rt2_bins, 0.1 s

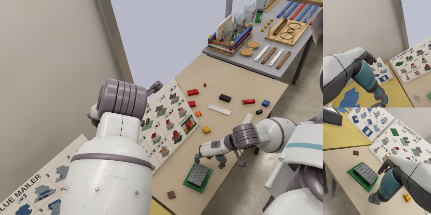R 381 47 66, 5 2 -100, 92 40 6, 55, tips 22 6 154, 22 109 155, 9 54 92. L 520 328 506, 0 0 -100, -100 0 0, 119, tips 22 14 152, 30 -130 154, 6 -130 154. Base. Camera 109 517 1052, 50 -46 -74, -76 -64 -12

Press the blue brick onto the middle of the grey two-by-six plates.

0 127 112 128 128 128 148 166 128 130 128 128 125 128 128 128 128 128 128 128 128 128 128 0 128 128 128 128 128 128 128 128 128 128 128 128
